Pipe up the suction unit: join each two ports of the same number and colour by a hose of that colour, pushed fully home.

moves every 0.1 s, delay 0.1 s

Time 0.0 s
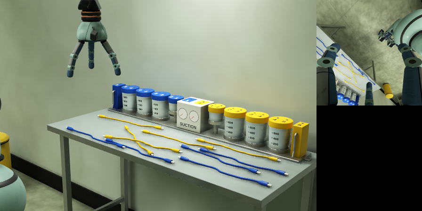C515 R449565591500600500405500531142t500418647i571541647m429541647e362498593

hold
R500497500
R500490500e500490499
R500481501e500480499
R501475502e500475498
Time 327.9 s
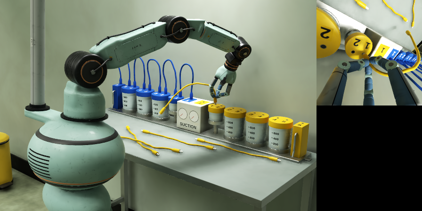C515 R565621736467589531438455564004t500492642i511502646m490503646e513543674

R503505499502500506500
R504505499502500507500
R503505499502500506500
R502505500501500504500
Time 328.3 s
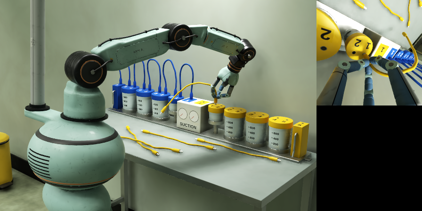C515 R567622735460585534442448562004t500492642i511503646m490503646e517552673

hold
hold
hold
hold
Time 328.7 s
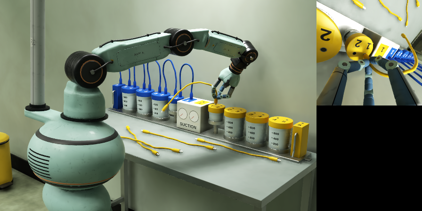C515 R567622735459584534443447562004t500492642i511502646m490503646e517554673

hold
hold
Rt500512493i472487480m527487480
R499505500t500513492i470487478m529486478
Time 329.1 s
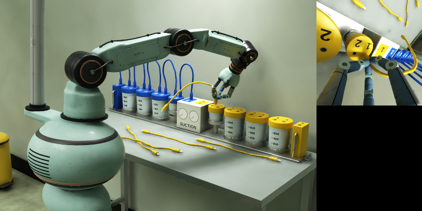C515 R567622735459584534443447562004t500492642i511502646m490503646e517554673

R499508500
R500510501
R500512501t500513492i469486477m529485477
R500513501t500514492i469485476m530484476
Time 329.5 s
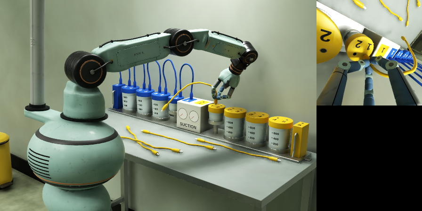C515 R567623735459584534443447562003t500493642i511503646m490504646e518555673

R499514501i468485475m531484475
R499515501
R500513502
R500514501t500512493i469485477m529484477
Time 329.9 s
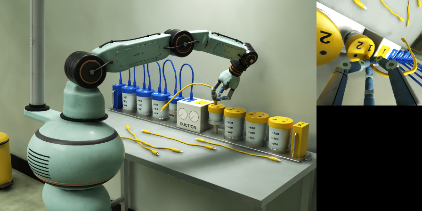C515 R567625735459584534443447562003t500494641i511504646m491505646e518556673

R500515502
R499516502t500510494i470485478m528484478
R499516502
Rt500509495i471485479m527484480
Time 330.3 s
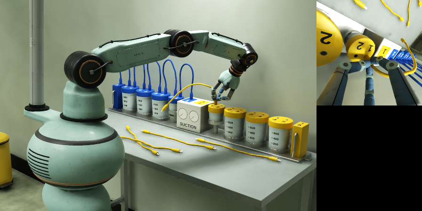C515 R567625735459584535443446562003t500495641i511505646m491506646e518556673

hold
hold
Rt500508495
hold
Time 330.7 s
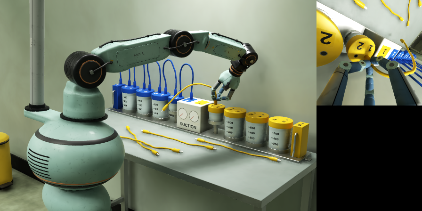C515 R567625735459584535443446562003t500495641i511505646m491507646e518556673

hold
hold
hold
hold
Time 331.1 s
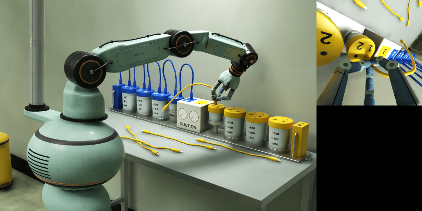C515 R567625735459584535443446562003t500495641i511505646m491507646e518556673

hold
hold
hold
hold
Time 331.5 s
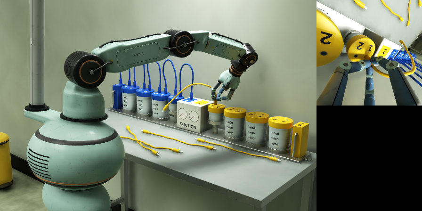C515 R567625735459584535443446562003t500495641i511505646m491507646e518556673

hold
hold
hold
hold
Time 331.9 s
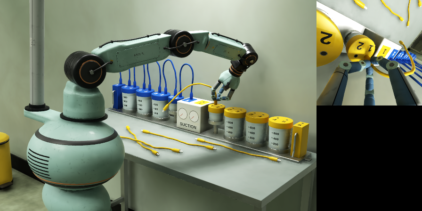C515 R567625735459584535443446562003t500495641i511505646m491507646e518556673

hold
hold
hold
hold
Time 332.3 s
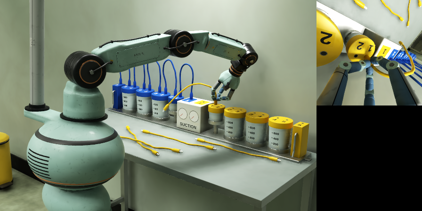C515 R567625735459584535443446562003t500495641i511505646m491507646e518556673

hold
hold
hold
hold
